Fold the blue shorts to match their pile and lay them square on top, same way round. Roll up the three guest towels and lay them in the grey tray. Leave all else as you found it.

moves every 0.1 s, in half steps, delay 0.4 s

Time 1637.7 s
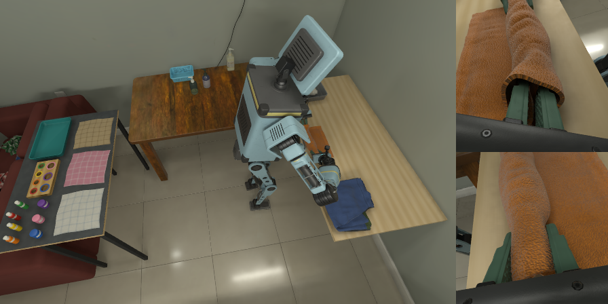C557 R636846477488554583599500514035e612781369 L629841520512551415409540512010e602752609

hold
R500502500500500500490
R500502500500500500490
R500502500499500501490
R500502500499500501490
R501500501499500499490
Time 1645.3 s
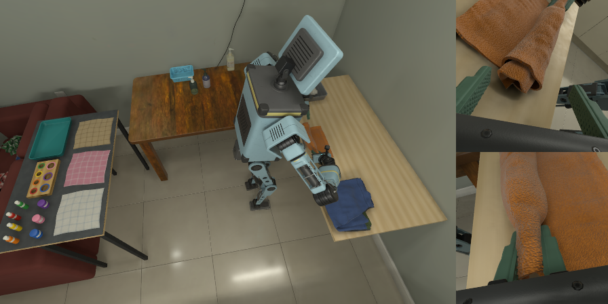C557 R636845477489555583599500514019e612781369 L627833536512552415414462465094e564769623

L506504476502510485500e517506493
L507504478504510483500
L506506476504512480500
L506508476504512480500
L506508476504512480500
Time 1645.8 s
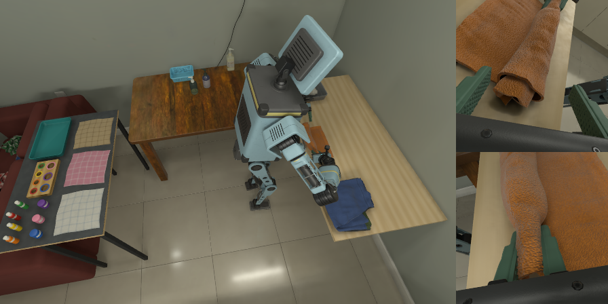C557 R636845477489555583599500514019e612781369 L628834531512552415407475472094e567772621

L506508476503512482500
L506510479504510483500
L503514479504506489500
L501516480
L501520483
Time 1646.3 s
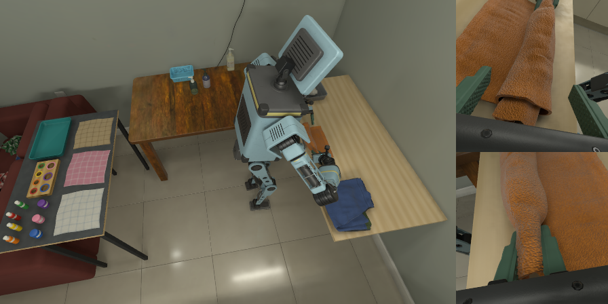C557 R636845477489555583599500514019e612781369 L630835524512553416402493482094e571774618

L502524487501500501500
L502524490
L501520492
L500518494
L500516497
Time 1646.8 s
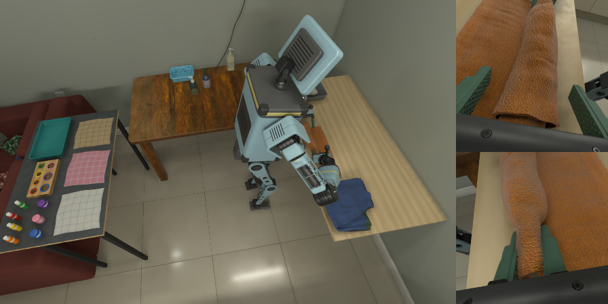C557 R636845477489555583599500514019e612781369 L631840519512553416401500486094e574778615

L501510499
hold
hold
hold
hold
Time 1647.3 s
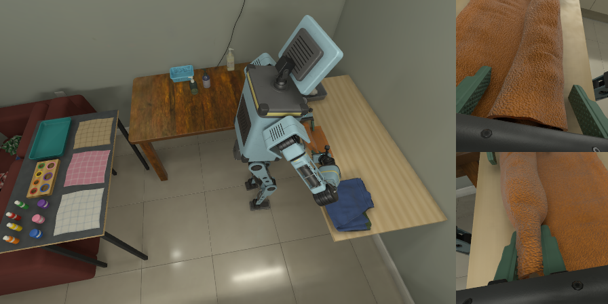C557 R636845477489555583599500514019e612781369 L631845517512554416401500486094e576782612

hold
L500500500501500499488
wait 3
L500500500500500500488
hold
hold
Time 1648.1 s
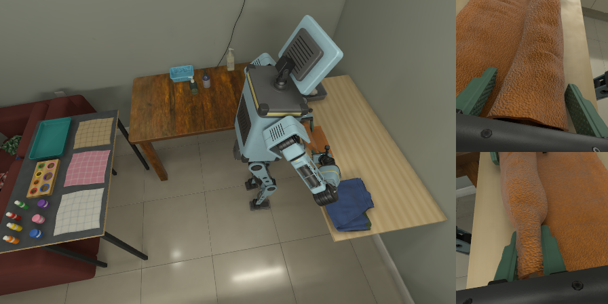C557 R636845477489555583599500514019e612781369 L631845517512554417401500486082e576782612

hold
L501500501500500500490
L501500501500500500490
L500500500501500501497
hold
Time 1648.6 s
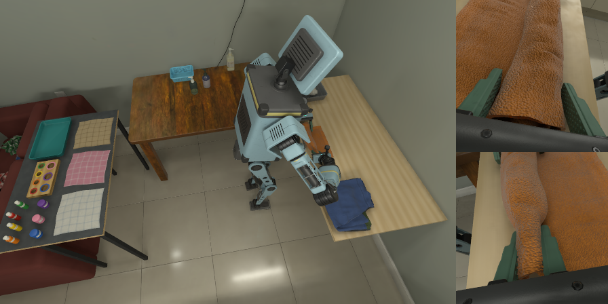C557 R636845477489555583599500514019e612781369 L631845517512554417401500486070e576782612

hold
hold
L500500500500500500490
hold
L501500499500500500497
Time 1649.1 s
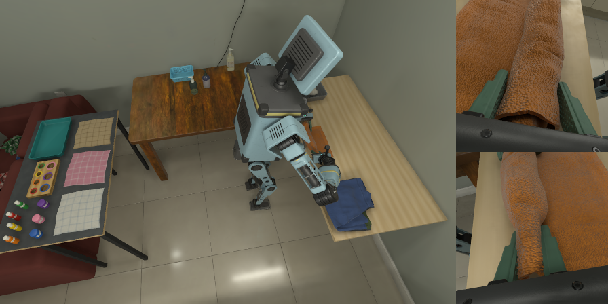C557 R636845477489555583599500514019e612781369 L631845517512555417401500486057e576781612

hold
L500500500500500500490
hold
hold
hold
